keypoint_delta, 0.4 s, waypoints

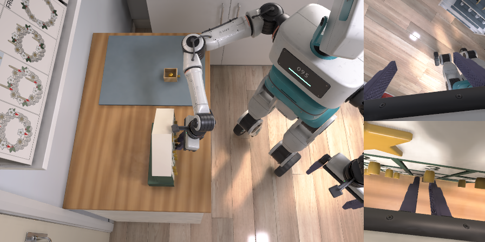R -54 1209 401, -37 93 1, 3 0 100, 22. L 414 943 169, 0 100 0, -65 0 76, 128. Base. Camera 2126, -3 92 39, 100 3 0

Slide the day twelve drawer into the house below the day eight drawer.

R537499514 B500500500
